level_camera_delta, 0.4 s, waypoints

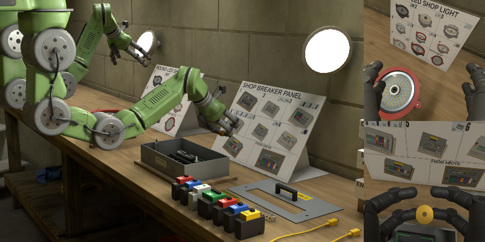R 149 403 1628, 52 73 43, 64 0 -77, 17, tips 18 -17 130, 18 16 131, -18 17 130, -18 -18 131. L -204 209 2032, 35 72 60, 86 0 -50, 126, tips 18 74 147, 18 -74 146, -18 -74 146, -18 74 147. Base. Camera 544, 0 22 98, 100 0 0

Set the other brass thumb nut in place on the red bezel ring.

R500500501500500500501i500501500m500482490r500519490 L500501501t500499500i500501500m500500500r500500500 B496517500
